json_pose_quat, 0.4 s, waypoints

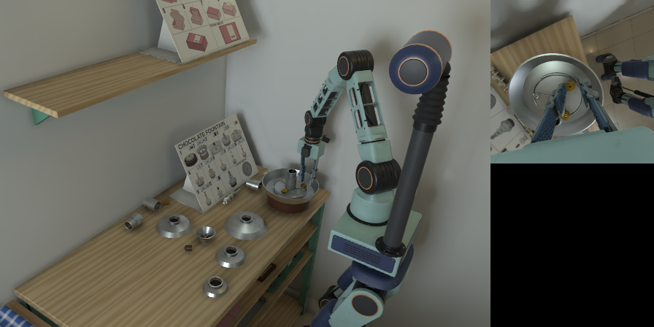R 365 -262 903, 0 -1 -100, -99 11 0, 33. Base. Camera -223 1291 1897, 43 -75 -50, -85 -53 6
{"arm": {"position": [0.365, -0.262, 0.903], "rotation": [0.004, 0.665, -0.747, 0.000], "gripper": 0.033}, "base": [0.000, 0.000, 0.000]}

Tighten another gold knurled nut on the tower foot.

{"arm": {"position": [0.365, -0.261, 0.903], "rotation": [0.002, 0.934, -0.357, 0.000]}}
